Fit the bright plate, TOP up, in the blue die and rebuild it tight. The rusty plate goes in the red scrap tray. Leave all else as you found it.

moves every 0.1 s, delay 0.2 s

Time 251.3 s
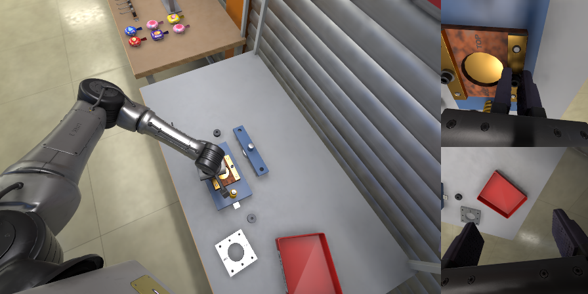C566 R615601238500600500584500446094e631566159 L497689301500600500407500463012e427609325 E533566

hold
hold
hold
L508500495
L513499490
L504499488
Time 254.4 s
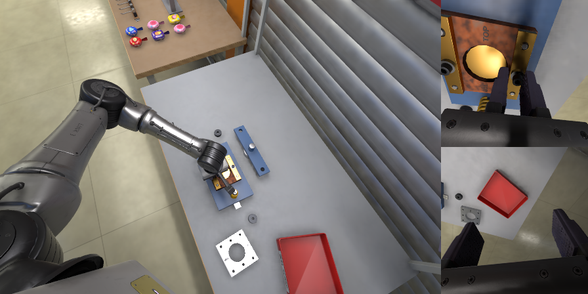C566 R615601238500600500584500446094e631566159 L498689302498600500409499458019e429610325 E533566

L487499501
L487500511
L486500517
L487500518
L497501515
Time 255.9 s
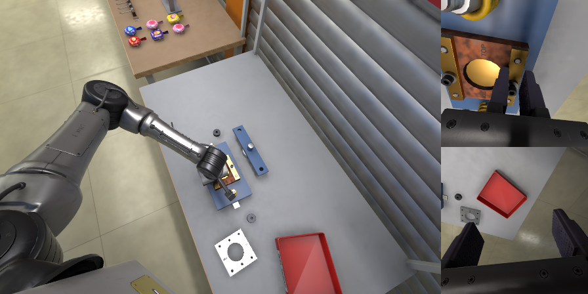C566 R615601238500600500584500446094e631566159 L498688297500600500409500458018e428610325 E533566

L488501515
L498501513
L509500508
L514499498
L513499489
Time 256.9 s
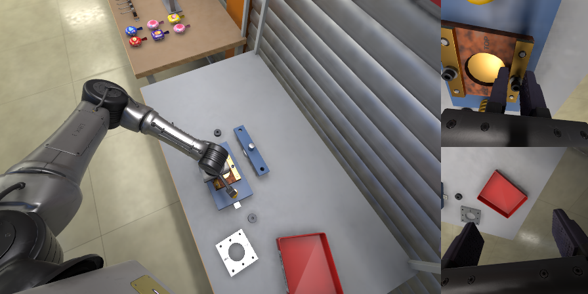C566 R615601238500600500584500446094e631566159 L499688299499600500409499458019e430610325 E533566

L487500511
L487500515
L488500516
L498501513
L508501508
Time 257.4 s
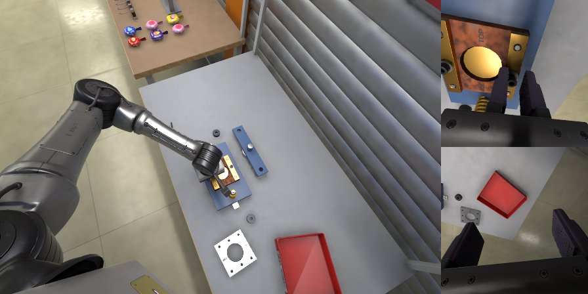C566 R615600238500600500584500446094e631566159 L496687301501600501409501459020e424608325 E533566

L512500497
L508499488
L504499489
L500500494
L497500498
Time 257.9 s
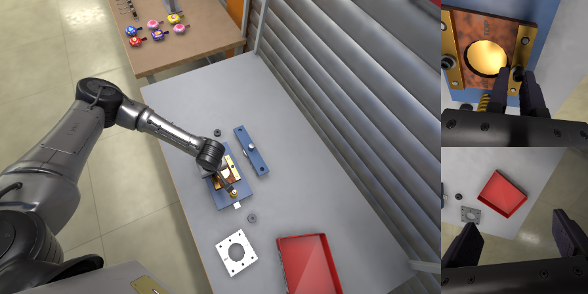C566 R615601238500600500584500446094e631566159 L497688303499600500409499459019e427609325 E533566

hold
hold
hold
L500500500500499500516
hold
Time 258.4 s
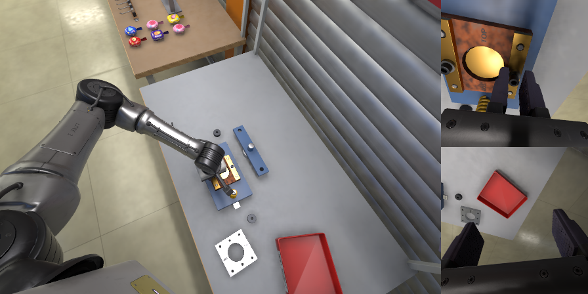C566 R615601238500600500584500446094e631566159 L497687300500600500409500458018e426609325 E533566

hold
L500501500
L500505500
L500510500500501500500
L500512500
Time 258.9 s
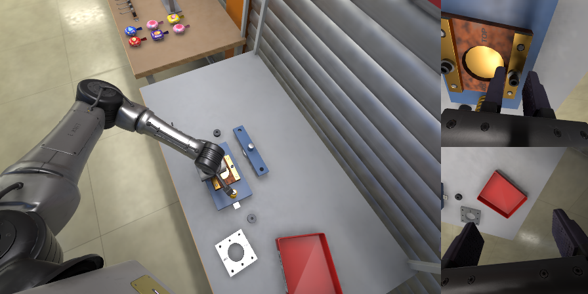C566 R615601238500600500584500446094e631566159 L497688301500600500409500458031e426609325 E533566

L500511500500500500480
hold
L501502500
hold
hold
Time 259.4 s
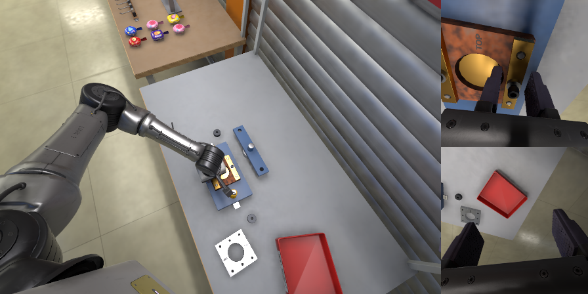C566 R615601238500600500584500446094e631566159 L497692300500600500409500458034e427611324 E533566

hold
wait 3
L500498500500500500490
L500496500e501496502
L500494500e500494503
L500494500
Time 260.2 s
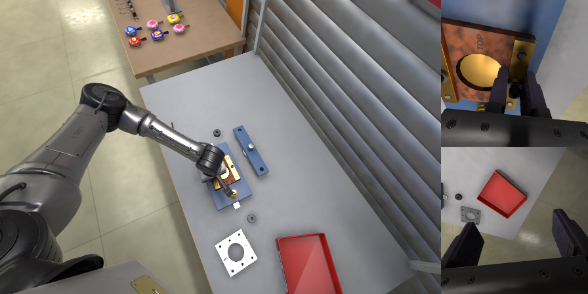C566 R615601238500600500584500446094e631566159 L497692300500600500409500458020e427611324 E533566

L500494500
L500495500
hold
hold
hold
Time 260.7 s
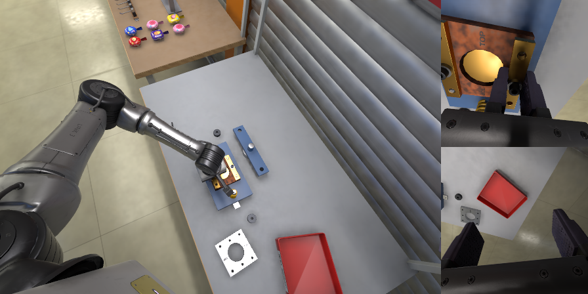C566 R615601238500600500584500446094e631566159 L497690300500600500409500458020e427609325 E533566

L500492500
L499485500
L496479499
L491479496
L482488492
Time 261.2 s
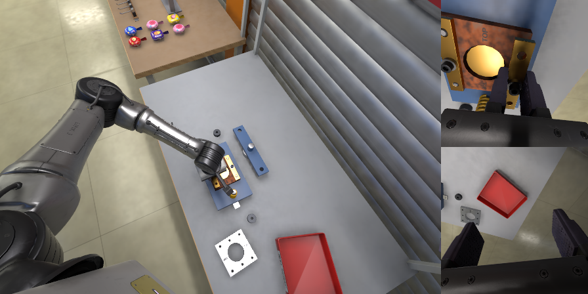C566 R615601238500600500584500446094e631566159 L497686300500600500409500458020e426608325 E533566

L472502488
L464513483
L462518482
L469523486
L480527491
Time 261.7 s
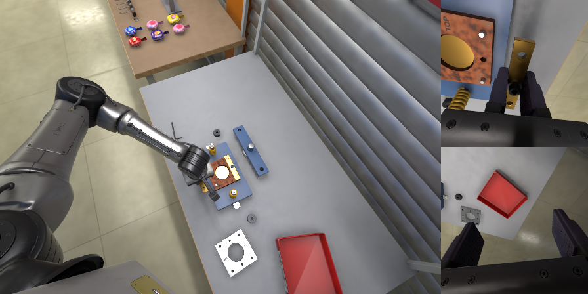C566 R615601238500600500584500446094e631566159 L486684296500600500409500458020e416606324 E533566

L491526496
L498522499
L500516500
L500512500
L500510500
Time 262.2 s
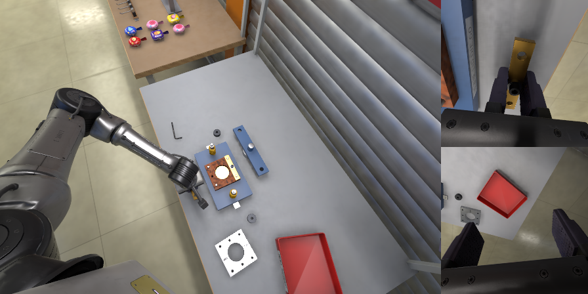C566 R615601238500600500584500446094e631566159 L477697291500600500409500458020e411611320 E533566

L500510500e505503500
L500510500
L500509501500500500514
hold
L500502500
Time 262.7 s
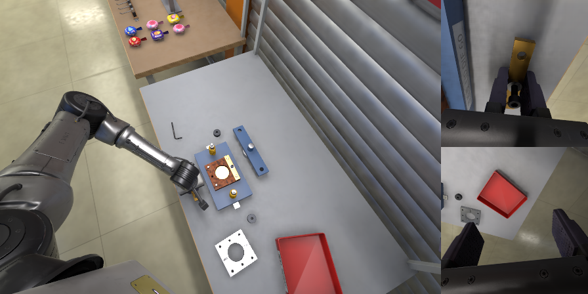C566 R615601238500600500584500446094e631566159 L477703291500600500409500458020e413614319 E533566

hold
hold
hold
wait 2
L500491500
L500481500
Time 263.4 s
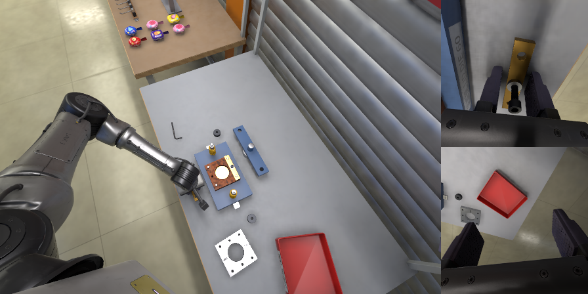C566 R615601238500600500584500446094e631566159 L477704291500600500409500458034e413615319 E533566

L500468501
L501460501500498500500
L507462503500491500500
L515471507500480500489
L527481512500466500500
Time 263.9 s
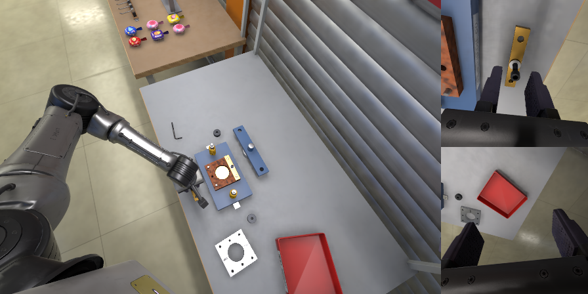C566 R615601238500600500584500446094e631566159 L477690291500600500410500456034e410609320 E533566

L536488516500455500500e523507504
L541492518500448500500e528511503
L543492519500444500500e529513502
L542491519500442500500
L542491519500443500500
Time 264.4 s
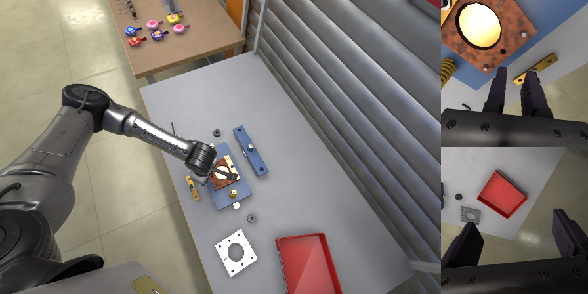C566 R615601238500600500584500446094e631566159 L493682299500600500462500407023e417610322 E533566

L540492518500447500500
L536493516500453500500
L526495512500464500500
L517496508501476499500
L508498504501489499500
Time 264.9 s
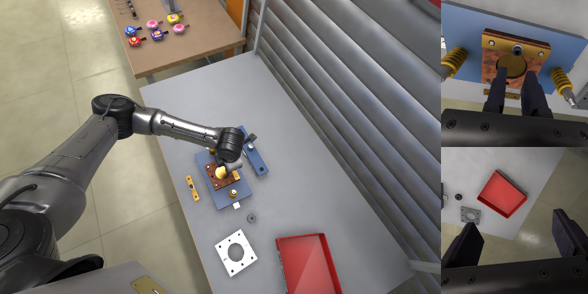C566 R615600238500600500584500446094e631566159 L514677308499600499552500415023e433618321 E533566

hold
L500500500500500500500
hold
L500501500
L500508500
L499516499e501503498
L499523499
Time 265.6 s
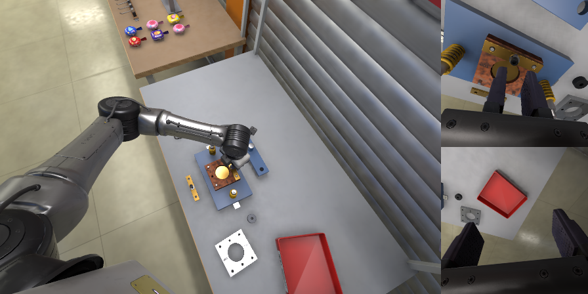C566 R615601238500600500584500446094e631566159 L517677310500600500565500424023e436619321 E533566

L500526500
L500522500
L500514500500500500477
hold
L500502500
